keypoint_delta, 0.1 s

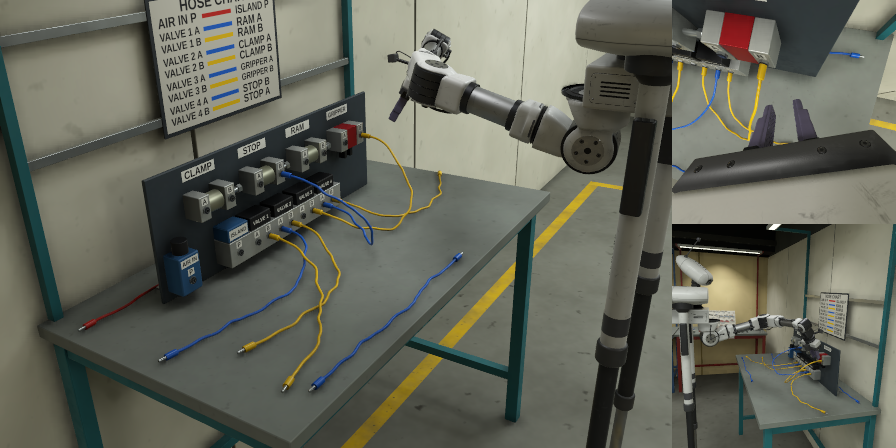R 141 523 1905, -50 86 8, 17 0 99, 26. Base. Camera 769, -2 41 91, 100 4 0

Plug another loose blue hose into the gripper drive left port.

R499501500501500501501500501 B529466500
